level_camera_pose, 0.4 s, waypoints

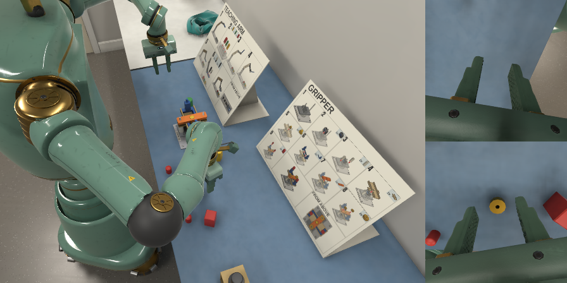R -21 782 489, -1 100 0, 55 0 -83, 48. L -182 689 918, 0 100 1, -95 0 -31, 33. Base. Camera 847, 0 77 64, 100 0 0
R495695372499600500555500417048 L454672479500600501405500469033 B500500500

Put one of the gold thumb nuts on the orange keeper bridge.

R491702370499600500555500416048 L454672480
